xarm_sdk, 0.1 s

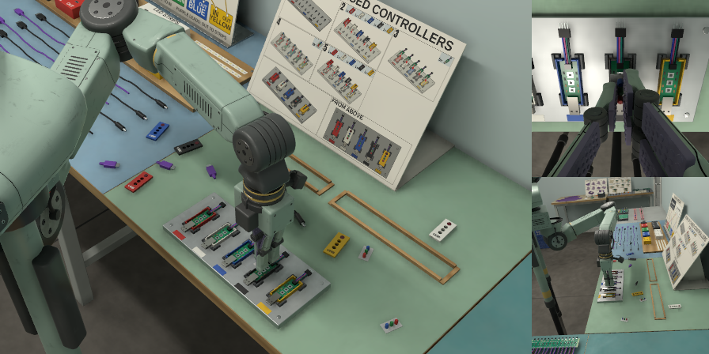R 428 -296 57, 0 0 -100, -40 -91 0, 5. Base. Camera -309 -611 1006, 66 28 -69, 39 -92 0
arm.set_servo_cartesian([428.3, -296.4, 56.9, 179.9, 0.3, -23.8])
arm.set_gripper_position(35)
base.move(0.0, 0.0, 0.0)

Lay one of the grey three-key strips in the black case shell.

arm.set_servo_cartesian([428.2, -296.3, 50.6, 178.9, 3.1, -24.1])
arm.set_gripper_position(1)
base.move(-0.3, 0.1, 0.0)
